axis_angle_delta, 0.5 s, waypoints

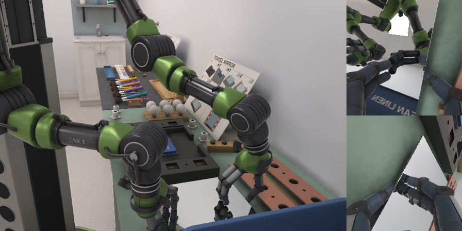R 437 -141 31, 13 63 -76, 14 75 65, 18, tips 0 -22 145, 12 13 146, -12 13 146. L 589 -44 33, -28 -20 -94, 77 54 -34, 52, tips 0 38 146, 12 -31 146, -12 -31 146. Base. Camera 615 -682 505, -28 89 -37, 95 31 3

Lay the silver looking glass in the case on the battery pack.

right position: -1.5 2.0 4.0; rotation: -0.97 -0.01 0.24 0.6; gripper: 0.0; thumb: 0.0 1.3 -0.4; index: 0.0 -0.8 -0.2; middle: 0.0 -0.9 -0.3
left position: -2.3 1.4 3.8; rotation: 0.21 -0.94 -0.27 0.1; gripper: 4.3; thumb: 0.0 -0.8 0.0; index: 0.0 -0.3 0.1; middle: 0.0 -0.2 0.0
base: 0.0 0.0 0.0
